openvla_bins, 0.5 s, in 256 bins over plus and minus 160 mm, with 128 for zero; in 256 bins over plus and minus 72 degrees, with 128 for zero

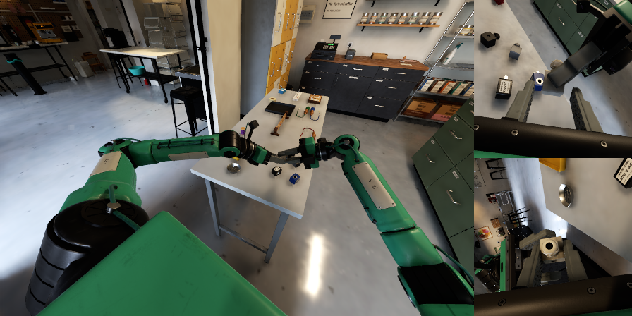R 179 -2 622, -86 15 49, 42 76 49, 27. L 155 2 618, 86 23 45, 36 35 -86, 48. Camera 1430, 0 -75 -66

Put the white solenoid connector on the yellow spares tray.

128 128 128 128 128 128 0 132 129 130 128 128 128 111
